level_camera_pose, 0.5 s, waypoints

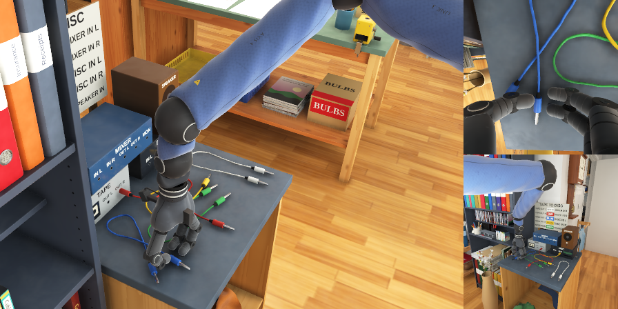R -80 865 768, -1 100 -7, 56 7 83, 20, tips 0 -22 158, 15 20 160, -15 21 160. Base. Camera 873, 4 60 80, 100 -7 0
R480716442499600493556507583020t500500500i500500500m500500500 B500500500

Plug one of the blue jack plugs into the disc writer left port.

R480718442498600492556507583012t500506500i500496501m500495500
